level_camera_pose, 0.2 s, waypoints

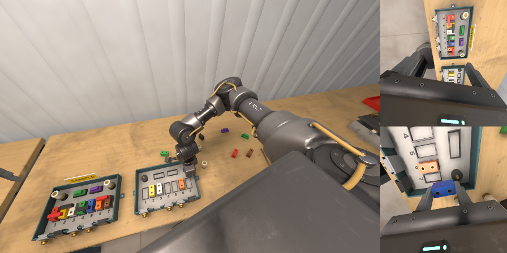R -12 667 281, 0 100 0, -30 0 95, 49. L -506 384 79, 0 100 0, 7 0 100, 110. Base. Head -28 49. Camera 757, 0 75 66, 100 0 0
R497667320500600500470500595049 L373596270500600500507500600110 B500500500 E500500

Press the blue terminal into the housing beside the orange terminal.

R485667312499600500474500597040
